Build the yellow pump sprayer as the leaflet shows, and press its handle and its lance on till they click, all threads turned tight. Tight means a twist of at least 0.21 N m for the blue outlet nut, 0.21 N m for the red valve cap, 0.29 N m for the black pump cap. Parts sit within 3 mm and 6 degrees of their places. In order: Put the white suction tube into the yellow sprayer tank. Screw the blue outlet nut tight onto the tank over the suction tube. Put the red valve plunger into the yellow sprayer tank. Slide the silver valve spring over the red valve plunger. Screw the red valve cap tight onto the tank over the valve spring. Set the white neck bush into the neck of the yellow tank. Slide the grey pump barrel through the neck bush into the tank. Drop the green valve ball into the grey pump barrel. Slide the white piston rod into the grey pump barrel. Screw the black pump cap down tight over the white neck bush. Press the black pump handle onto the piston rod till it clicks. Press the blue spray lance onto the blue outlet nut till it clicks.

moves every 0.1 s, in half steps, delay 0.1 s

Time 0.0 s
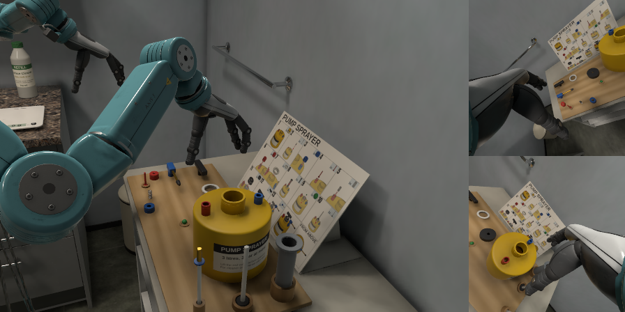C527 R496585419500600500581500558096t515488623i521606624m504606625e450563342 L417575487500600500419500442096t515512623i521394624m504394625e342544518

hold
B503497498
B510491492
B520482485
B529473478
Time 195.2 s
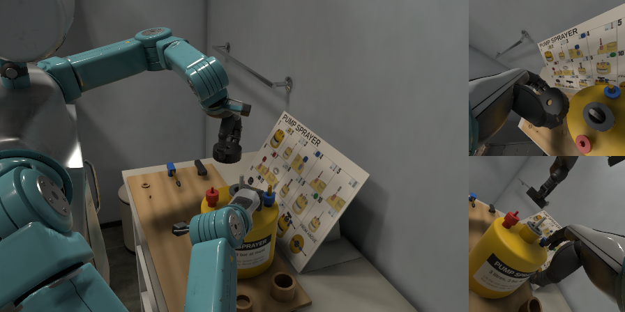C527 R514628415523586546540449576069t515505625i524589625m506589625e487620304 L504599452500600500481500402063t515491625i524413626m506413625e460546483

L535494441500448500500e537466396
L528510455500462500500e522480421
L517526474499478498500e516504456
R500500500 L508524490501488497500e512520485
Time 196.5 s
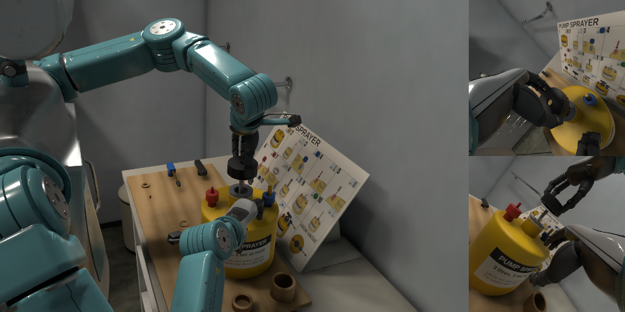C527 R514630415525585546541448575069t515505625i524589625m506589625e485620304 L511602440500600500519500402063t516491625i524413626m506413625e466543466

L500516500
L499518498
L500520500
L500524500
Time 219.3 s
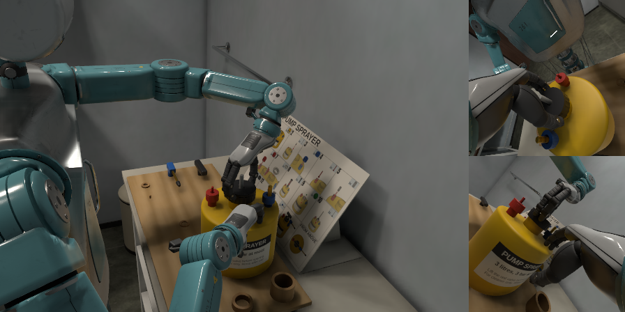C527 R515634416527583548541445573070t515505625i524589625m507589625e482623305 L511619441500600499565500576067t516494624i524412625m506413625e464568480

Rm500489500 Lt500504500i500495500m500496500
Lt499505500i500496500
Lt499504500i500498500
L501502502500490500500t499502500m500499500
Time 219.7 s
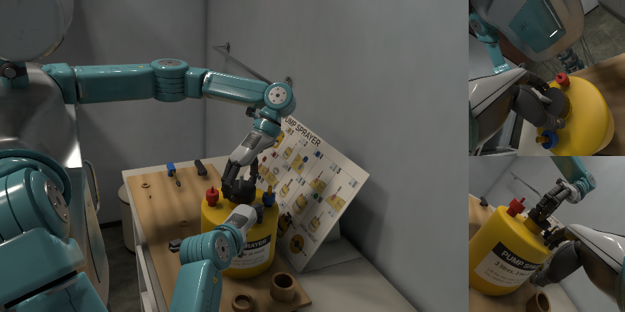C527 R515634416527583548541445573070t515505625i524589625m507589625e482623305 L511619441500600500565500576075t516498625i524408626m506409625e465568480

L501502502500452500500
Rm499488500 L501502502500414500500e449500582
L501500504500396500500
L501500502500392500500e430484585
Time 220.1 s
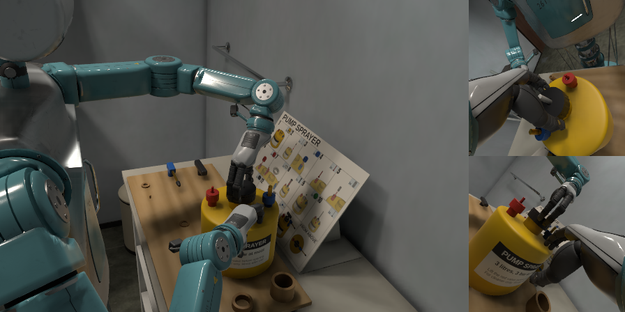C527 R515634416527583548541445573070t515505625i524589625m506589625e482623305 L511619441500600501518499598076t515499624i524408626m506408625e456567494

L500500500497392499500
L500500500497396499500e442456553
L500500500497410499500e460438529
L499500498499424498500
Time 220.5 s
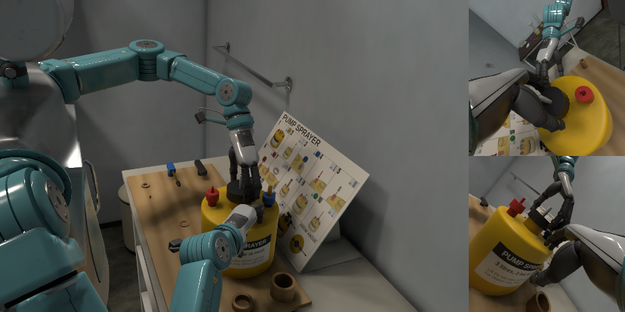C527 R515634416527583548540445573070t515505625i524589625m506589625e482623305 L511619441499600501453499588076t515499624i524408626m506408625e446562504

L500502500499430498500
R502524499 L500500500497432499500
R502530499 L501500497498432501500e501496497
R503534501 L502502499500432500500e508536502
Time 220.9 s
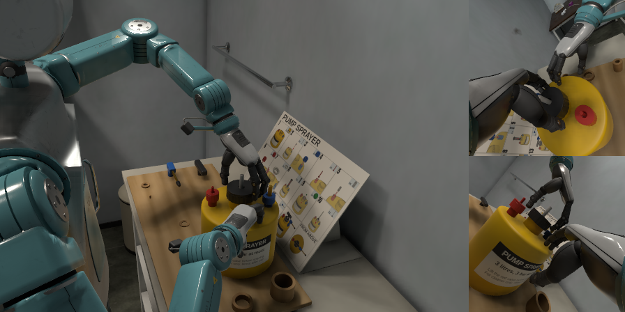C527 R515634416527583548540444573070t515505625i524589625m506590625e482623305 L510619441500600500415500553076t515499624i524408626m506408625e443550505

R503536501 L504502502500420500500
R503534501i500500501 L506500501500404500500
L506498498499394498500
Ri500499501 L504500499501390497500
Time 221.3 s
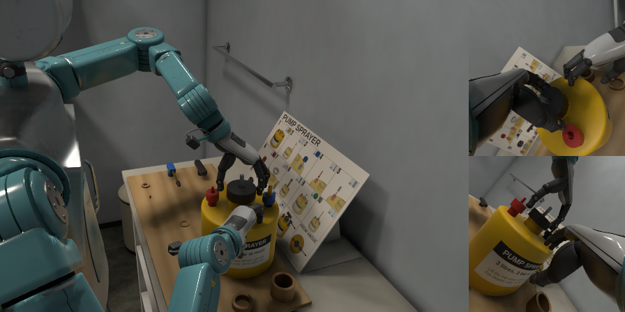C527 R515635416528582550540443572071t515505625i524590625m506591625e481624304 L510619440500600499402500482076t515499624i524408626m506408625e450555499

L504502502502390499500e565496421
Rm501486501 L504502499501392502500e560492414
Ri500498500 L504502499501392502500
L503502501501392502500e544498415
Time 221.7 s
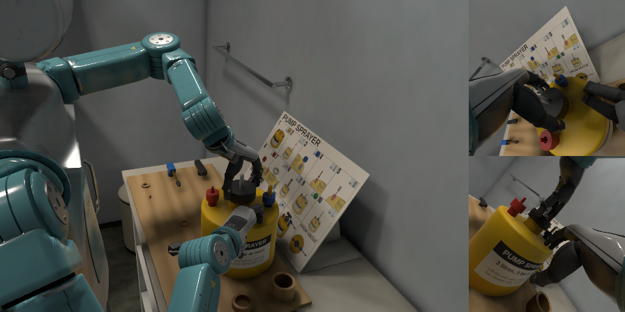C527 R515635416528582550540443572071t515505625i524590626m507591625e481624304 L511618440501600499445500417076t515499624i524408626m506408625e463556482

Ri500498500m500485501 L501504502501392502500e537480411
L504500502501392502500t500499500m500501500e527486422
Ri500498500 L503500501500422500500t500494500i500504500m500505500
L504500502500462500500t500490500e508518483
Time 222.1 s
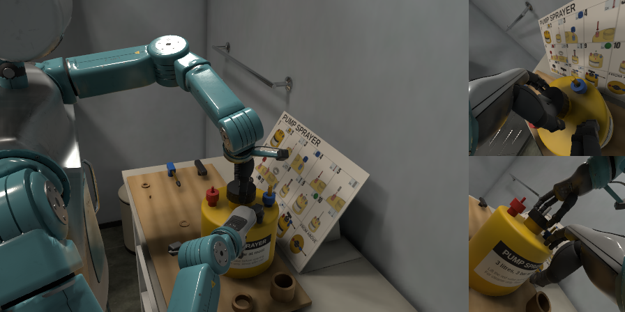C527 R515635416528582550540443572071t515505625i524590626m507591625e481624304 L511619440500600500510500400076t515499624i524408626m506408625e468553469

Rm500484501 Lt500495500i500504500m500505500
Lt500496500i500504500m500499500
L503504501500504500500t500501500i500504500
L503502501500508500500t500498500i500501500m500502500
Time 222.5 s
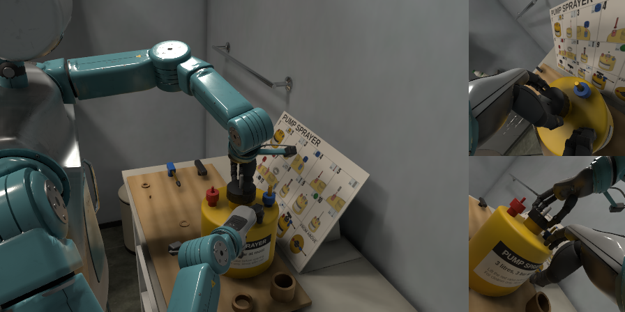C527 R515635416528582550540443572070t515505625i524589626m507590625e480624304 L511619440500600500518500402066t516493625i524412625m506411625e469556467

L503502501500536500500t500488499i499505500m500507499e491464508
L503502501500576500500t500478498i499510500m500512498e479446531
L501502502499600503500t501475497i499513500m500513498
Rm500484500 L502502503499608503500m500513498
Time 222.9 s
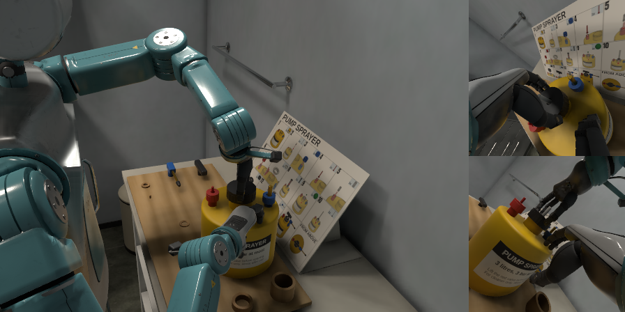C527 R515635416528582550540443572070t515505625i524589625m507590626e480623304 L511619440500600500471500404063t516490624i524412625m506412625e465548473

L502502503498608501500t501475496i499515499m500515498
L501502502500606500500
L501502502500606500500
L501502502498608501500e440498579
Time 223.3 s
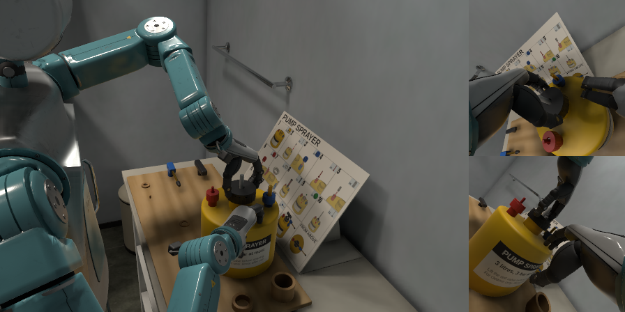C527 R515635416528582550540443572070t515505625i524589625m507590625e480623304 L511619440500600501411500454062t516490624i524413625m506413625e455546490

L501502502498606501500
Ri500498500 L501504502498604501500t500476497i499512500m500513498
Rm500484500 L503504501498594501500t500478497m500512498e461500535
L503502501498578501500t501479498i500511500
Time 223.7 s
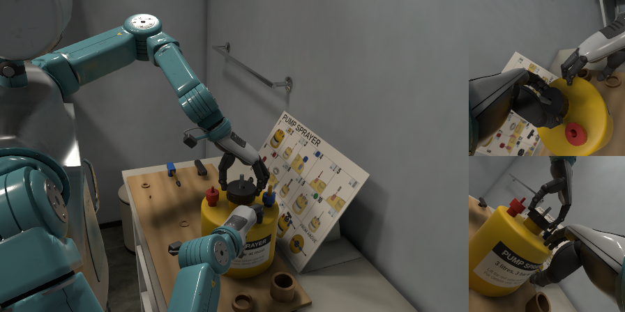C527 R515635416528582550540443572070t515505625i524589625m507590625e480623304 L510619441500600500402500520062t515490624i523413625m506413625e446547500

L503502501498568501500t501480498m501511499
L504502502500566500500i500510500
L506502501500566500500t502476497i499511499m500512498e502552513
L504502499500566500500t503474496i499512499m500513498e508578512
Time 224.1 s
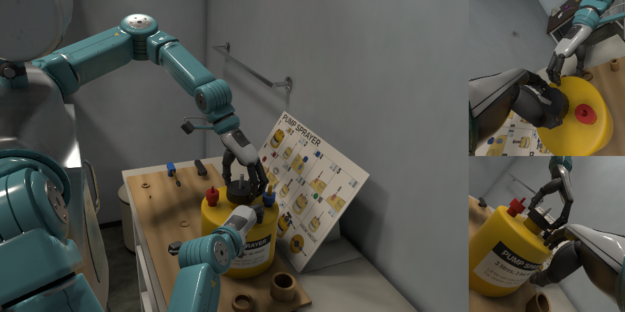C527 R515635416528582550540443572070t515505625i524589625m507590625e481624304 L511619441500600500425500566063t514491624i524414626m506413625e443547504

Ri499499499m499484499 L503502501500568500500t503473496e512582504
L503502501500580500500
L503502501501592502500t501475497i499510500m500511499
L504502499501602502500t501477498e559530441
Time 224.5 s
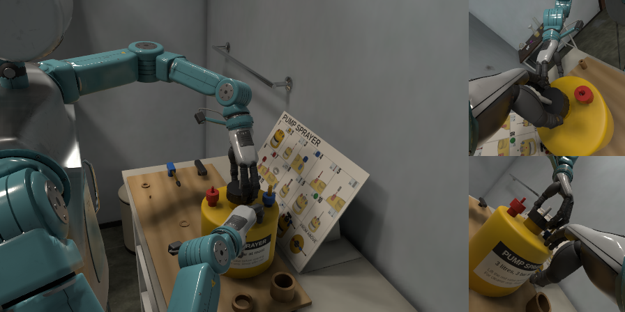C527 R515635416528582550540443572069t515505625i523589625m506590625e481624304 L511619441501600500470500595062t516491624i524414625m506414625e446563504

Ri500500501 L504502499501606502500t500478498i499510500m500510499
Rm500484500 L503502498501610502500m500511498
L502502499501608502500t496474496i500512499m501511498e565500399
L497502499501576502500t495473496i500513499
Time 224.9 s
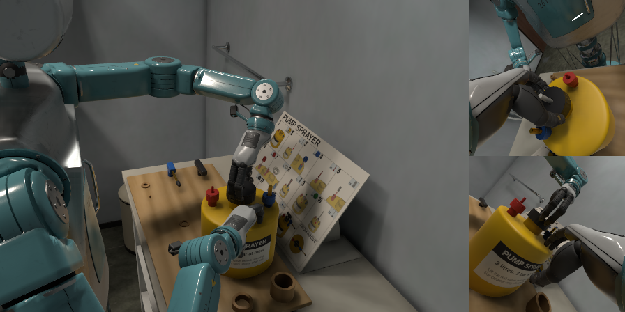C527 R515635416528582550540443572070t515505625i523589625m506590625e481624305 L512619441501600499545500589062t520492625i523413625m505416625e459569489

Lt493473495i501514499
Rm500484500 Lt490473496
L499500503503506501500
Ri501499500 Lt489475497i500511500m502509499
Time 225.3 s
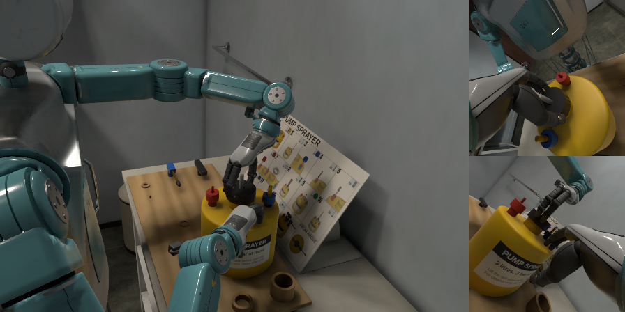C527 R515635416528582550540443572070t515505625i523589625m506590625e481624304 L511619441501600499563501577062t521492625i523414625m505416625e464568481

Lt488477497i501510500m502508499
Lt490481498i501508500m501507499
Rm500483500 Lt496492500i500503500m501503500
Lt501500500i499500500m500501500
Lt501501500i499499500m500499500
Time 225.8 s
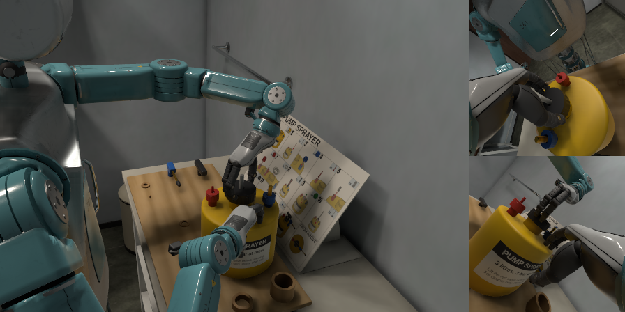C527 R515635416528582550540443572070t515505625i524589625m507590625e481624304 L511619441500600499564500577064t521493625i523414625m505415625e464568481

L503502501t501501500i500498500m500498500
Lt500501500i500497500m500497500
Lt499504500i500495500m500496500
Lt495506500m501495500
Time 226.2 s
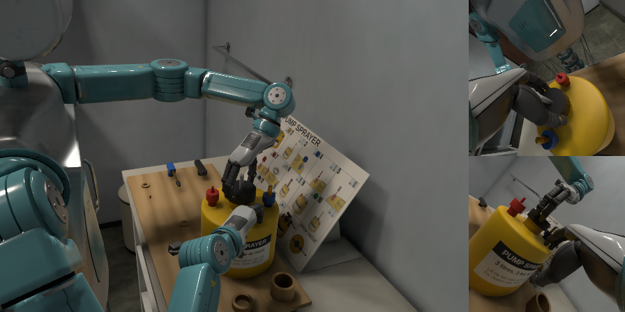C527 R515635416528582550540443572070t515505625i524589625m507590625e481624304 L511619441500600500565500576069t522495625i523411625m505412625e464568480

Ri499499501 Lt494505500i501497500m501496500
Lt495502500
L504502502501498502500m501499500
Ri500499500 L502502503500478500500t498499500
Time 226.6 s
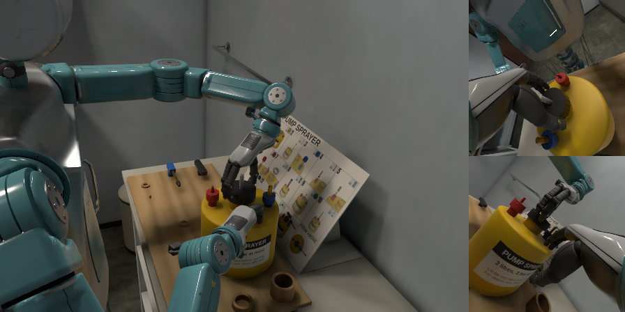C527 R515635416528582550540443572070t515505625i524590626m507590625e481624304 L511619441500600500565500576077t517500625i524408625m506408625e464568480

L502502503500452500500
Rm499482500 L501504504498436501500
Ri500499499 L501506502498434501500i500501500m500502500e459498561
L501506502498456501500t500494500i500507500m500507500
